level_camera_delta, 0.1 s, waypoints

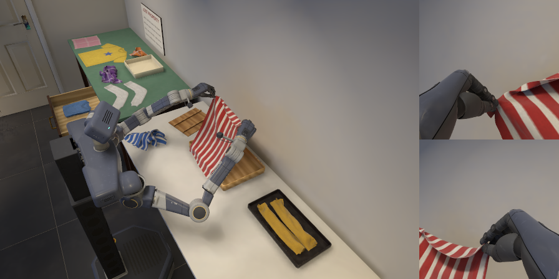R 178 954 1203, 6 48 88, 56 -74 37, 0, tips 14 41 125, 23 49 125, 4 48 126, -13 47 122, -28 49 110. L 23 955 1470, 68 64 35, -57 77 -29, 0, tips 14 -43 125, 23 -47 124, 3 -55 127, -13 -47 122, -27 -48 109. Base. Camera 2159, 0 66 75, 100 0 0

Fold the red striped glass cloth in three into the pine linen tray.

R499498499500501500500t502519493i496491496m501494497r500501500l500500500 L499498499500500501500t503479492i497509497m501510495r500500500l500500500 B500500500
